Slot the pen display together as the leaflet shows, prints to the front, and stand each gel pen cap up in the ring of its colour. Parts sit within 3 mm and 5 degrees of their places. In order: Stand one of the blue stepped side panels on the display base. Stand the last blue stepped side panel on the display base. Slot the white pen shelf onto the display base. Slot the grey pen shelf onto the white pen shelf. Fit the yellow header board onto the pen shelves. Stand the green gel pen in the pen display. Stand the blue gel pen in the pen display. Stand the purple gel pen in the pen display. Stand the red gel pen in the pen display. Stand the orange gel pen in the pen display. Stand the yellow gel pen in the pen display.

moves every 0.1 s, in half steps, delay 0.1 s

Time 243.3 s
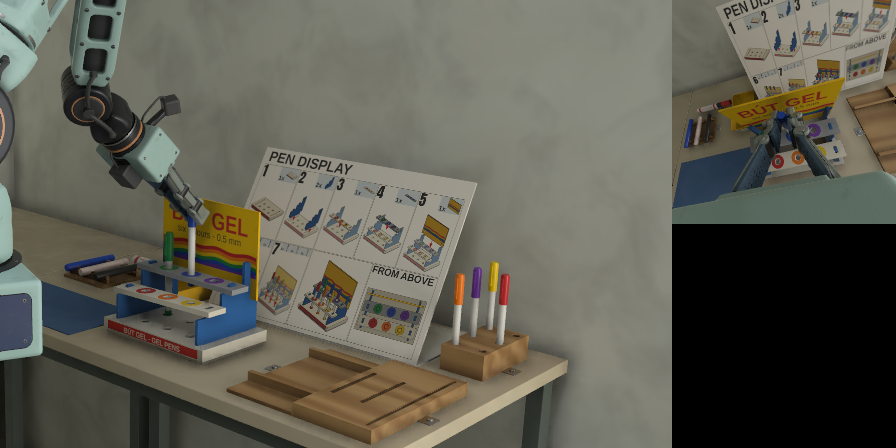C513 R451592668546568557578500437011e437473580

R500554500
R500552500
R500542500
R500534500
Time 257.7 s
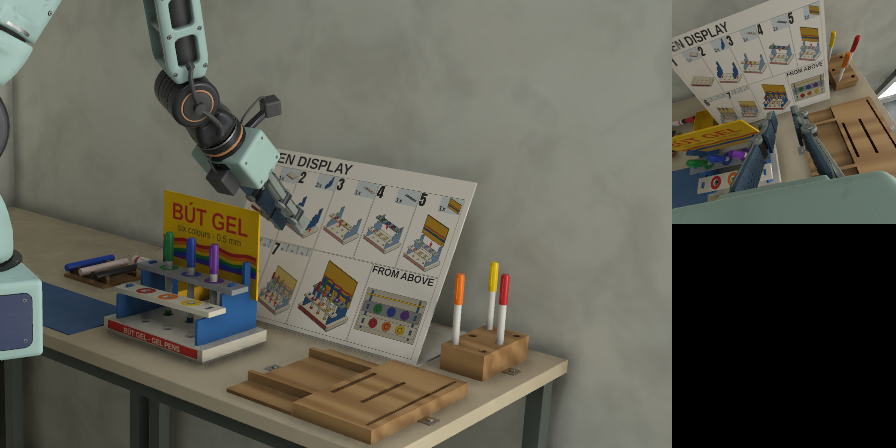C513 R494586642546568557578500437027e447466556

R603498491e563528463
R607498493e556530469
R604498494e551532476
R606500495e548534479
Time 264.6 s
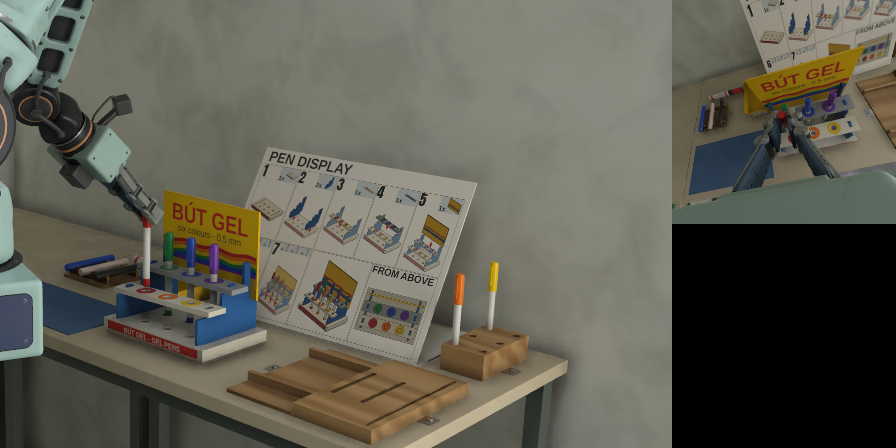C513 R434592666546568557578500437011e433474584

hold
R500506500
R501514498498500499500
R503518499
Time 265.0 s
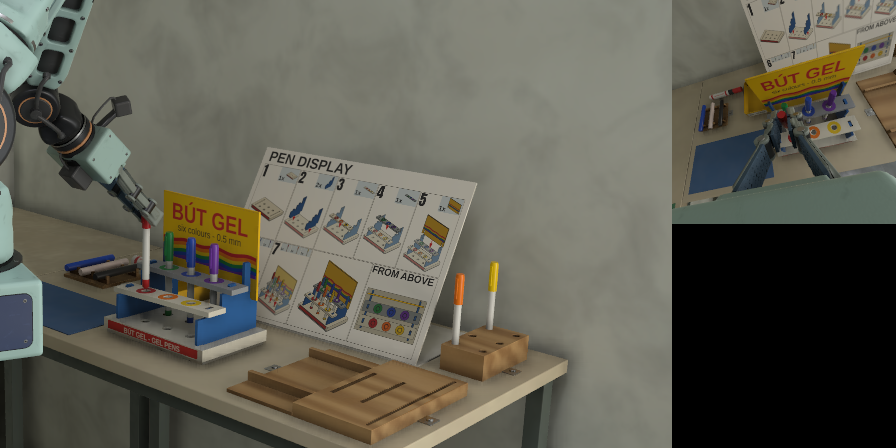C513 R433593666546568557578500437011e433475585

R502520501
R500528500
R500542500
R500546500
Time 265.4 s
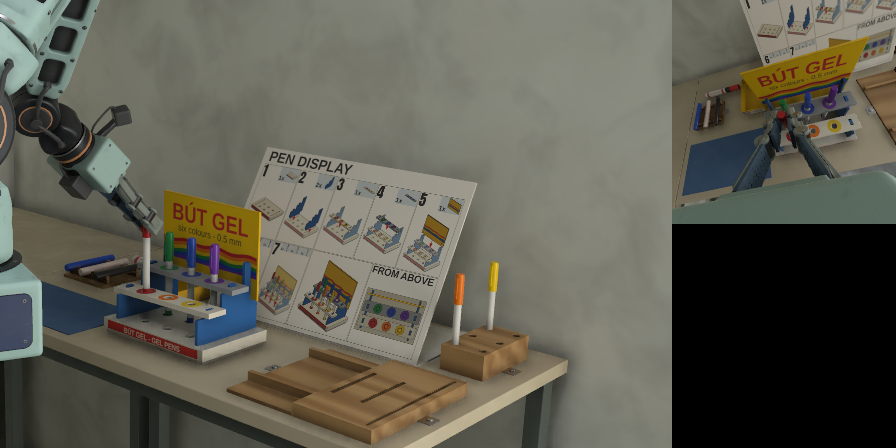C513 R434597666546568557578499437011e434479588

R500544500
R500538500
R500530500
R500524500
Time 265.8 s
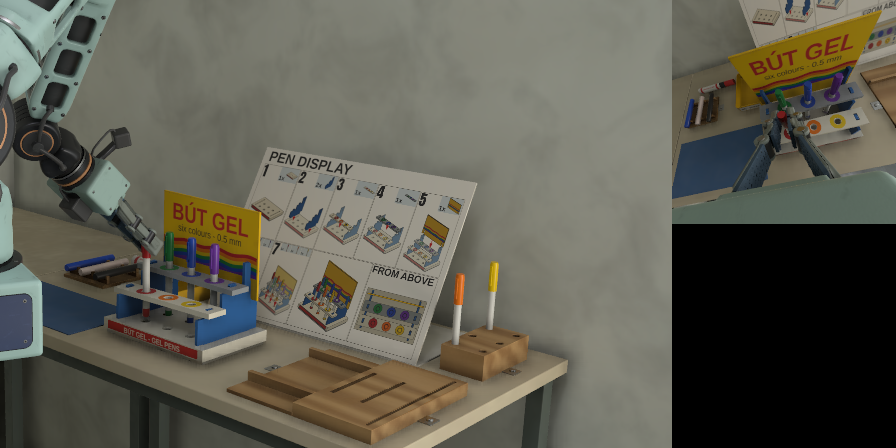C513 R434604666546568557578499437011e436484592

R500520500
R500512500499500502500
R500506500
hold
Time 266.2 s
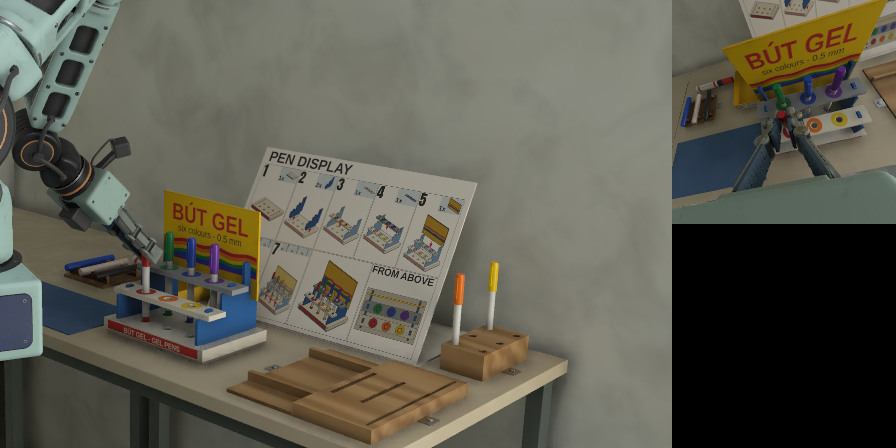C513 R434607666546568557578500437011e436486594

hold
R500500500500500500500
hold
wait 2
R500500500500500500515
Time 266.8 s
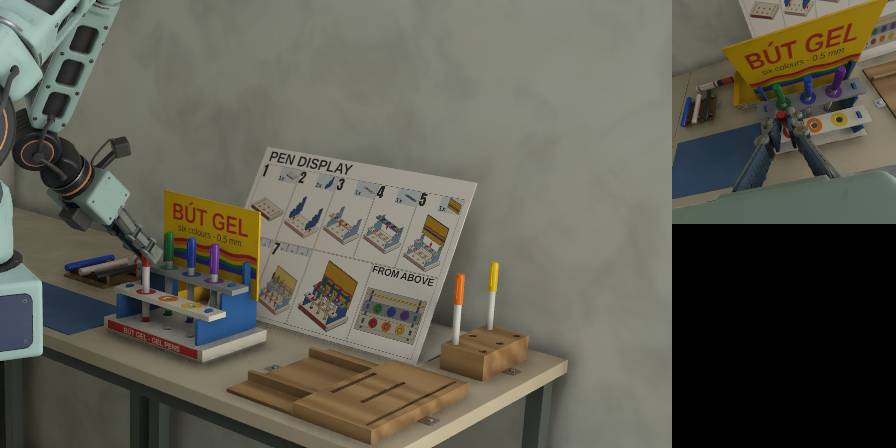C513 R434607666546568557578500437011e436486594

hold
hold
hold
hold
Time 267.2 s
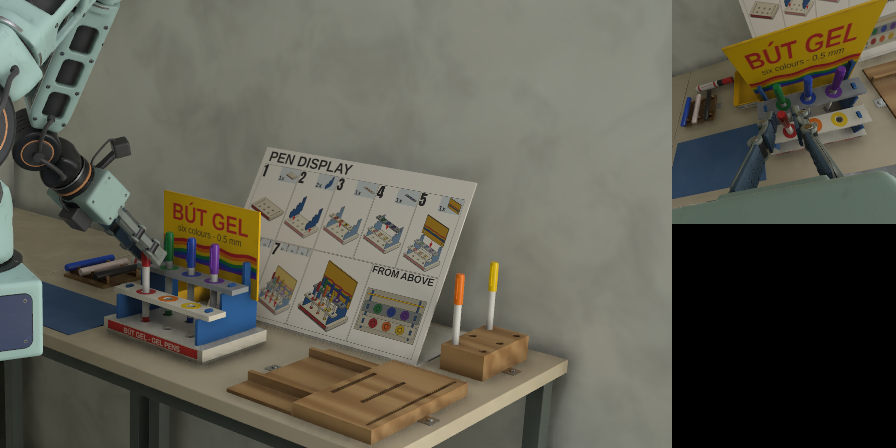C513 R434607666546568557578500437027e436486594

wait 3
R491488490499500502500
R483472478
R481450477
R488434482
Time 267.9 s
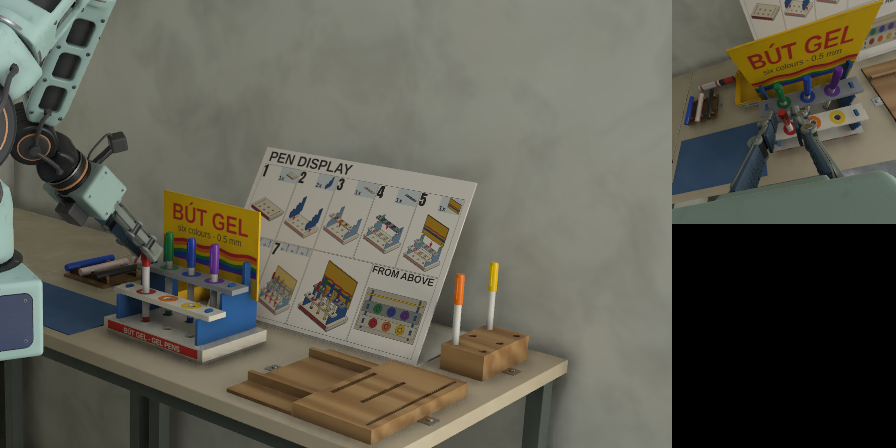C513 R432604664546569557578500437027e435483591

R509426484
R533426483
R562440476
R583458467
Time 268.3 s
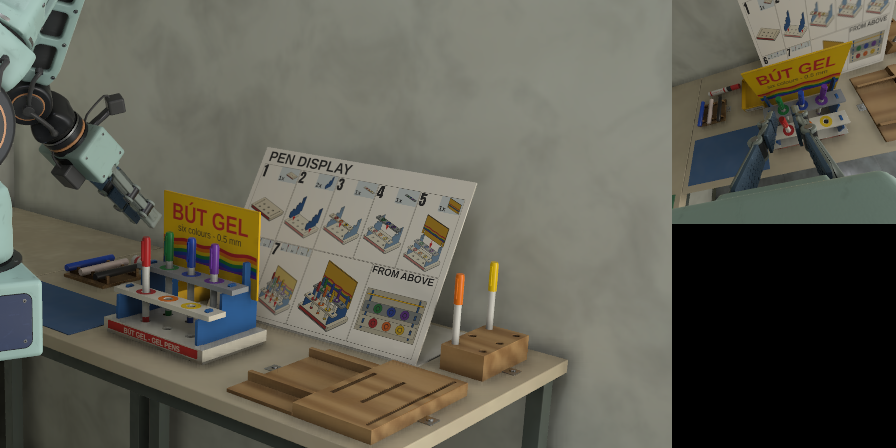C513 R434589660546568557578500437027e432470578

R596478462
R599490459
R601496460
R602498463
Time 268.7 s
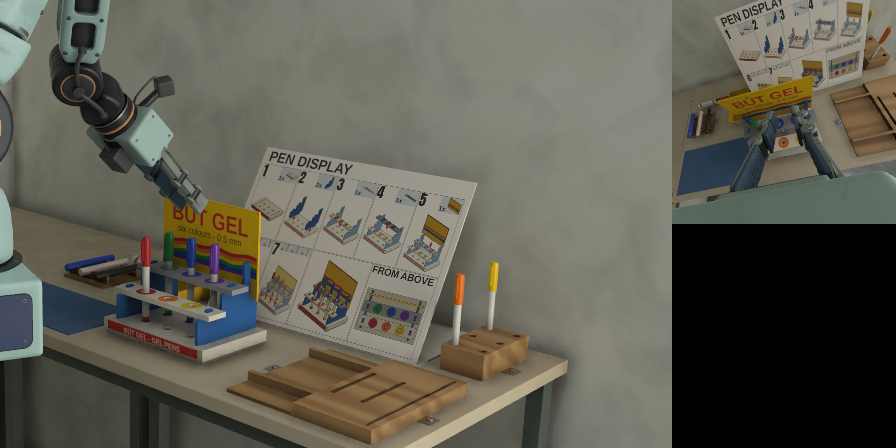C513 R453583652546569557578500437027e434463564

R603500467
R604500470
R605500472
R607500473
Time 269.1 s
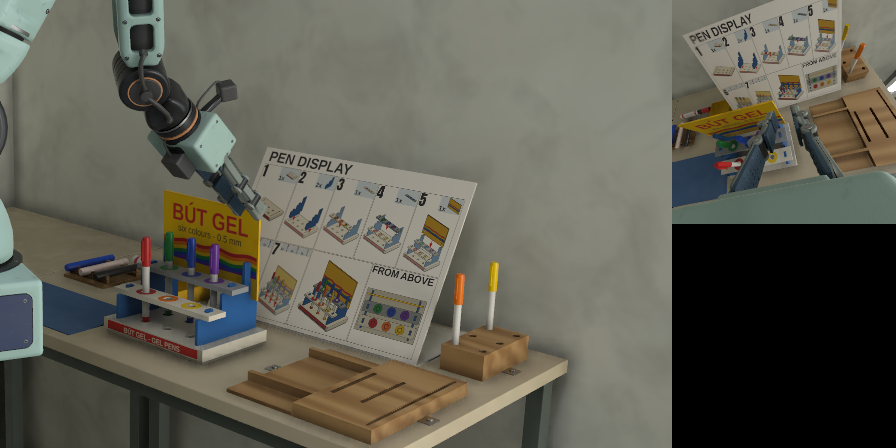C513 R479582644546569557578500437027e443463553

R604500479
R605500481503500499500
R606500484
R608498486
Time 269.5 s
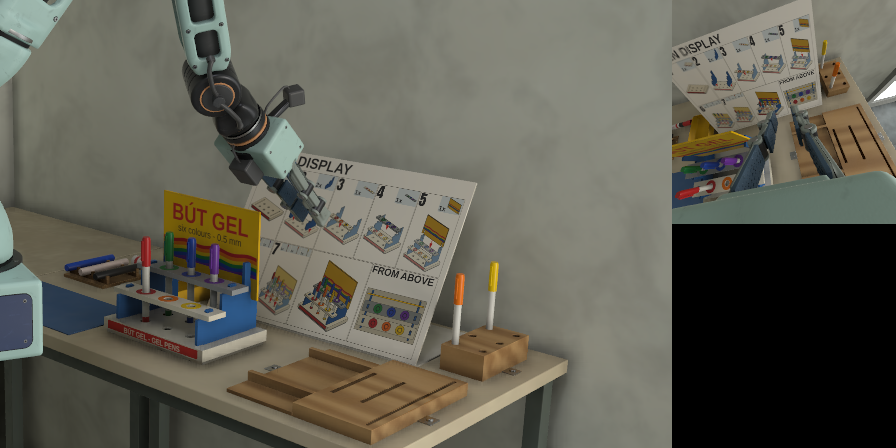C513 R499582639546568557578500437027e451465548

R608498491
R606502495
R606506495
R601512497
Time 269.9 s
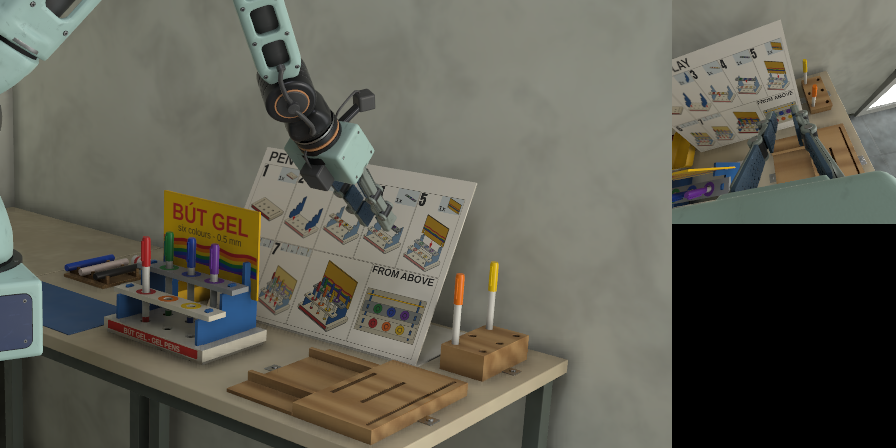C513 R523582637546568557578500437027e461472544

R587522499
R571530501
R552542504
R538550507
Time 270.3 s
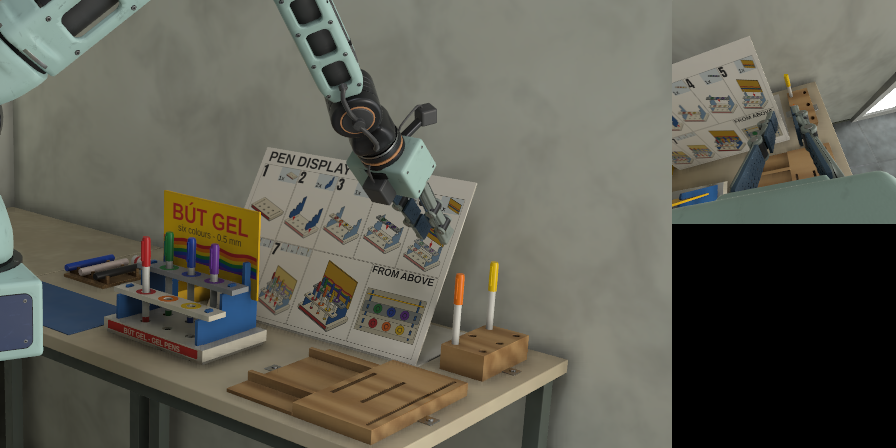C513 R544588637546568557578500437027e473484545

R522548509
R513540510
R513540516
R515548521
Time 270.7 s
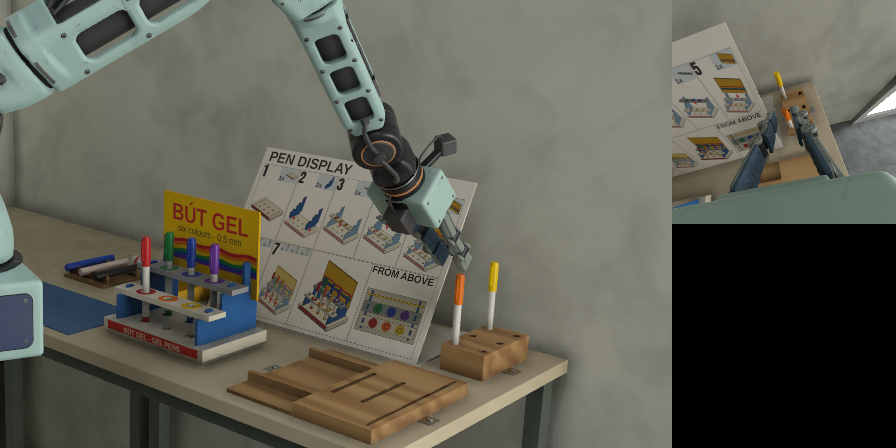C513 R549597639546568557578500437027e478491546

R518548525
R517542522
R513534516
R510526513
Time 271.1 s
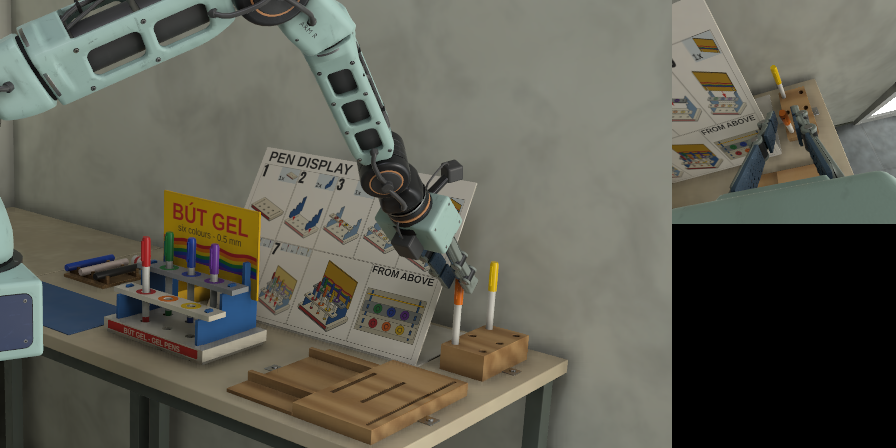C513 R552607644546568557578500437027e482500551

R506512507
hold
R500498500
hold
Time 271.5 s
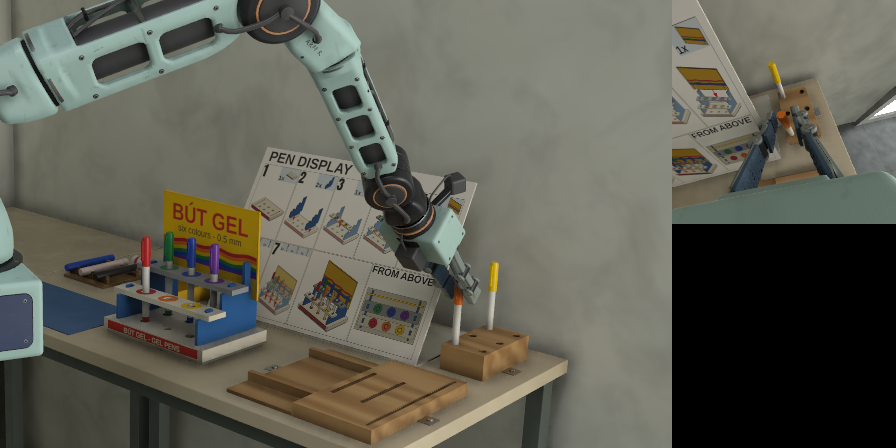C513 R553610645546568557578500437027e483504552

R500500500500500500473
hold
hold
hold
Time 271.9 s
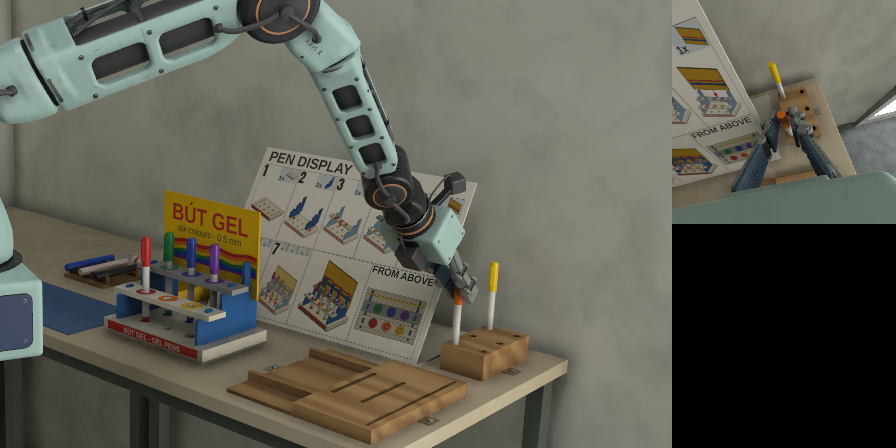C513 R553610645546568557578500437013e483504552

hold
hold
hold
hold
R500478500
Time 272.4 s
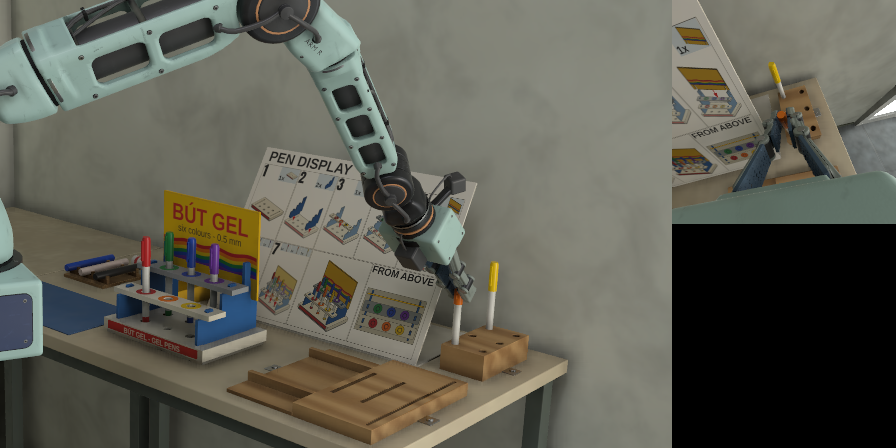C513 R553610645546568557578500437011e483504552

R500454500
R492430499
R477424497
R451430493
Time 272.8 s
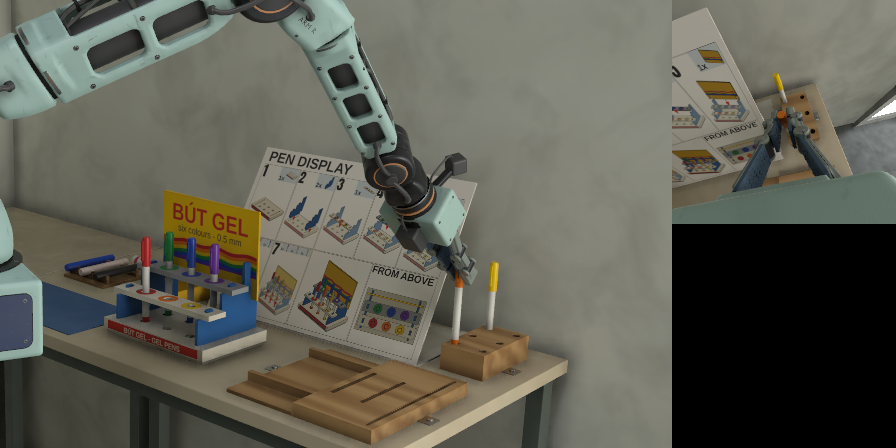C513 R553601645546568557578500437011e480497552

R422444489
R405464489e451434488
R397482487
R392494488
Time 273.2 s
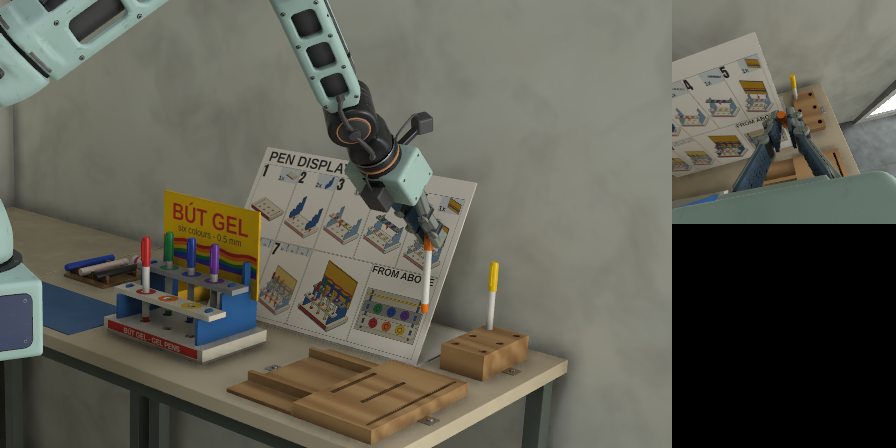C513 R535589643546567557578500437011e468479549

R393500486
R392502488
R394502490
R392502494e457470515
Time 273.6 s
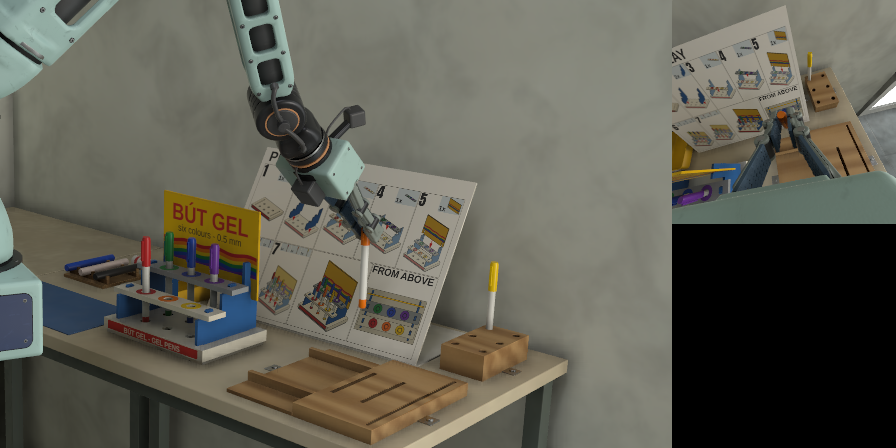C513 R511588640546568557578500437011e460472548

R393502497e456472523
R392502498e458476524
R393502501e460482524
R393500507e462486530
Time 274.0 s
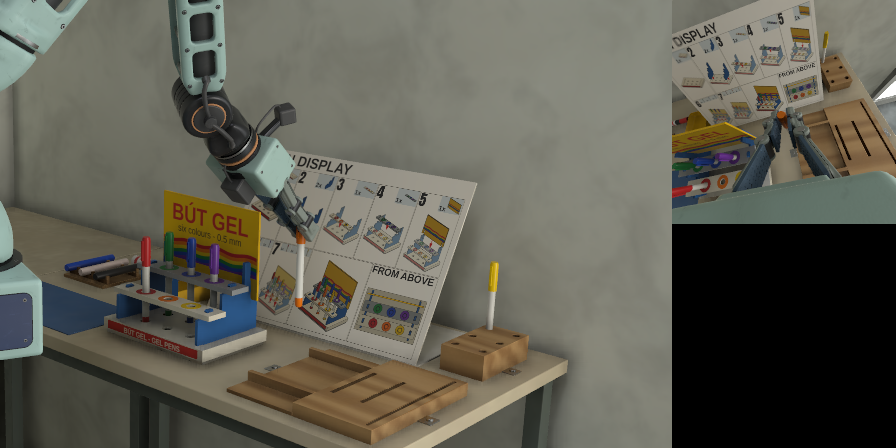C513 R488588639546568557578500437011e451467553

R394502514e463490537
R398502527e464496546
R401502539e468504550
R409502551500502500500
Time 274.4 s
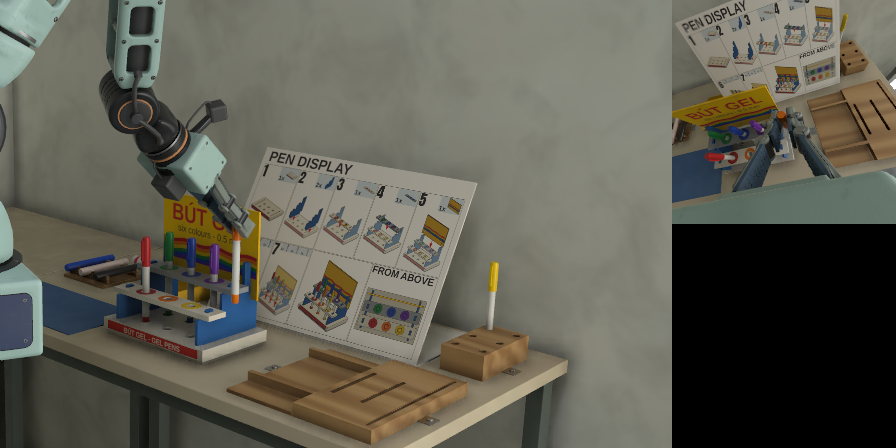C513 R468589642546567557578500437011e445465559

R419502559500502500500
R429506557
R441508547
R461512531
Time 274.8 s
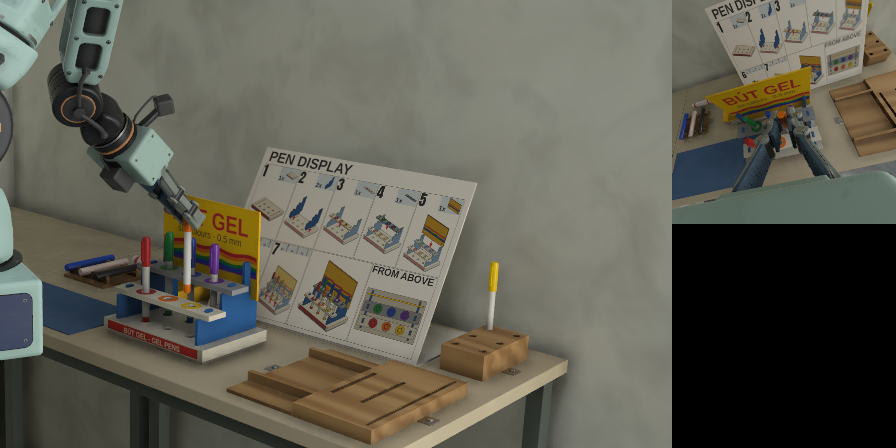C513 R449589654547568556577500436011e439469571

R477514519
R491510507
R499504502
hold
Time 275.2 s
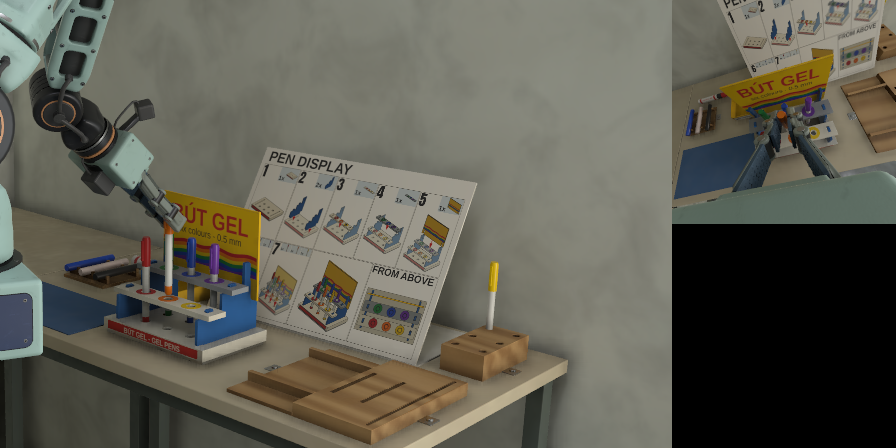C513 R443592658547568557577500436011e439472577

hold
R501506498
R501512498
R501518498
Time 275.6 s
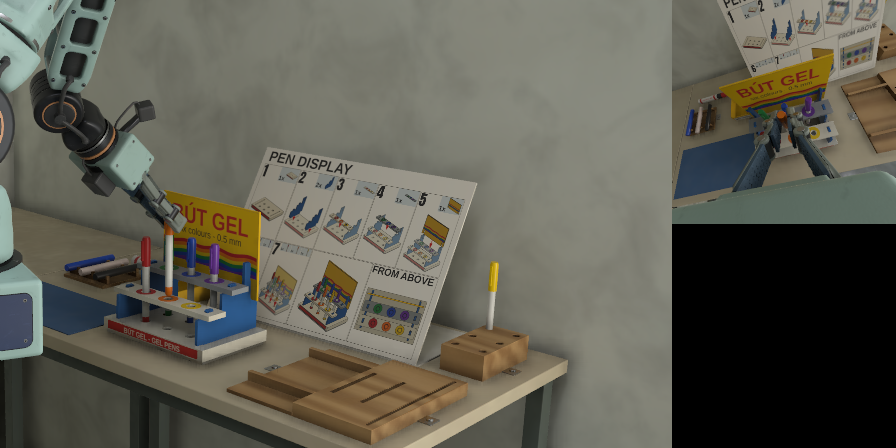C513 R444593658547568557577500436011e439473578

R500520500
R500528500
R502538501
R502546501
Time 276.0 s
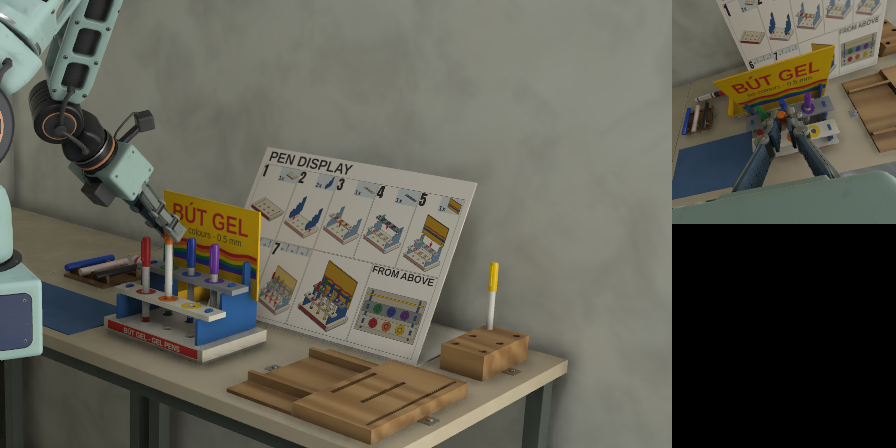C513 R444598658547568557577500437011e442478582

R500544500
R500536500
R500528500
R500524500
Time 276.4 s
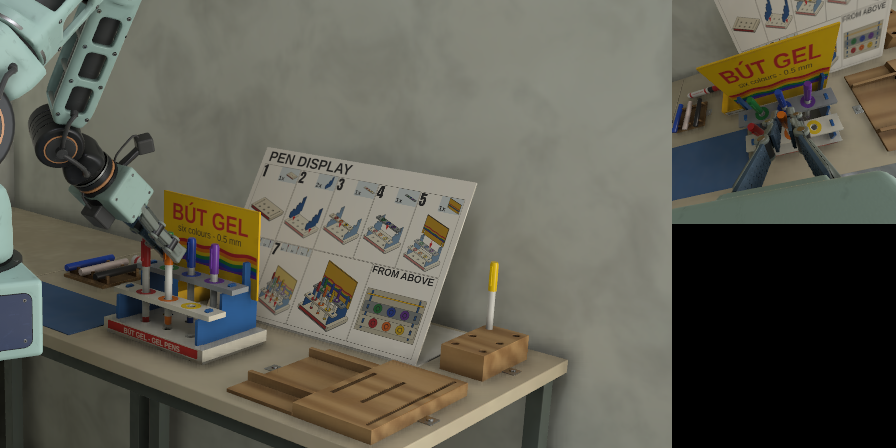C513 R444605658547568557577500436011e444483586

R500522500
R502512501
R502506501
hold
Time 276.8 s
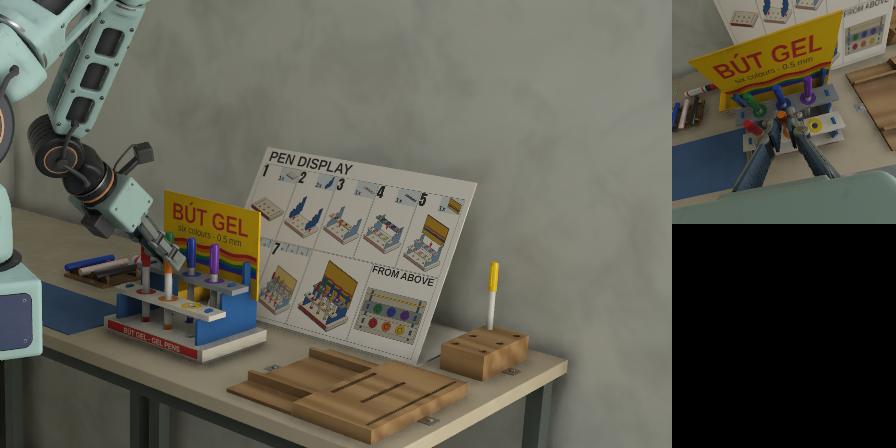C513 R444607658547567557577500437011e445485588

hold
R500500500
hold
hold
hold
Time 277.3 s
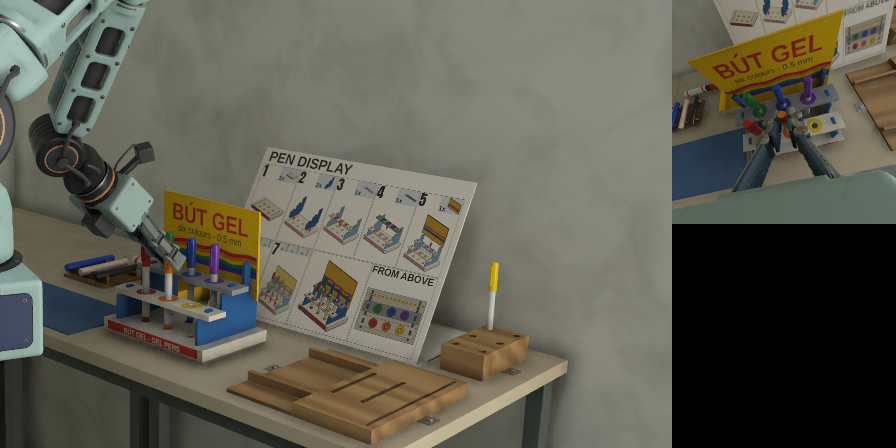C513 R444607658547568557577500436011e445485588

R500500500500500500515
hold
hold
hold
